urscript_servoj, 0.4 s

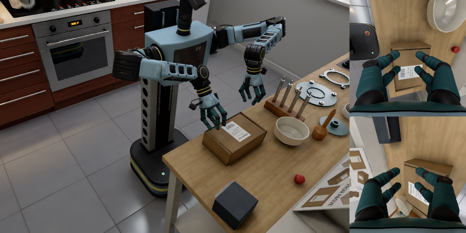R joints 129 43 -119 138 -116 70 100, 450 -113 174, 66 3 -75, -75 -1 -66, 30, tips 19 -23 131, 19 23 131, -19 23 131, -19 -23 131. L joints 118 47 -102 124 -84 84 77, 422 137 184, 26 1 -97, 97 3 26, 30, tips 18 23 131, 19 -24 131, -19 -24 131, -19 23 131. Torso joints 603. Base. Camera 922 -755 906, -56 48 -67, 60 80 8
servoj([2.2533, 0.7444, -2.0834, 2.4117, -2.0183, 1.2182, 1.7437]) # right
rq_move(186) # right
set_thumb([0.019, -0.023, 0.131]) # right
set_index([0.019, 0.023, 0.131]) # right
set_middle([-0.019, 0.023, 0.131]) # right
set_ring([-0.019, -0.023, 0.131]) # right
servoj([2.0630, 0.8288, -1.7814, 2.1665, -1.4677, 1.4652, 1.3498]) # left
rq_move(185) # left
set_thumb([0.018, 0.023, 0.131]) # left
set_index([0.019, -0.024, 0.131]) # left
set_middle([-0.019, -0.024, 0.131]) # left
set_ring([-0.019, 0.023, 0.131]) # left
set_torso([0.603])
set_base([0.000, 0.000, 0.0000])

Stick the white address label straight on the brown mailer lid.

halt
